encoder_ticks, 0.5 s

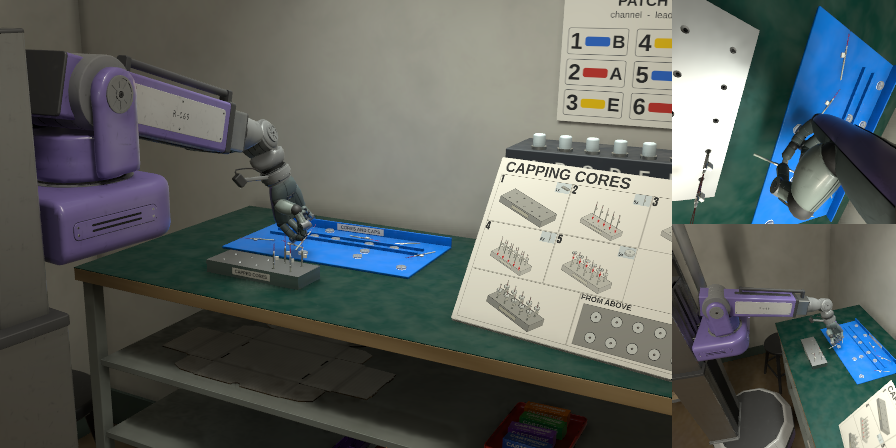R joints -8 74 39 -24 -63 -52, 580 -29 855, -2 -81 -59, 47 51 -72, 0, tips 18 37 104, 19 57 103, 7 33 77, -8 30 69, -17 31 62. Torso joints 703. Base. Camera -752 -1071 1341, 78 57 -26, 59 -81 0
1956,2889,39,1770,1335,1457,0,18,37,104,19,57,103,7,33,77,-8,30,69,-17,31,62,703,0,0,2048

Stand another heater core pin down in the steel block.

1851,2836,8,1470,1243,2032,0,18,41,102,20,53,101,7,33,77,-8,30,67,-16,31,62,703,0,0,2048
